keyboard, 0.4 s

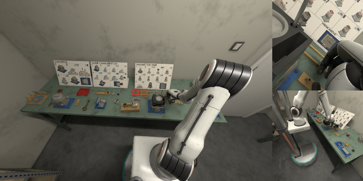R 342 796 547, -1 100 5, -10 -6 99, 8, tips 25 45 155, 25 88 157, 9 62 106, -14 57 94, -30 55 84. Base. Head 3 49. Camera 1634, 0 76 65, 100 0 0

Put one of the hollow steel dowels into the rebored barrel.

> a3 f3 w1 e1 x1
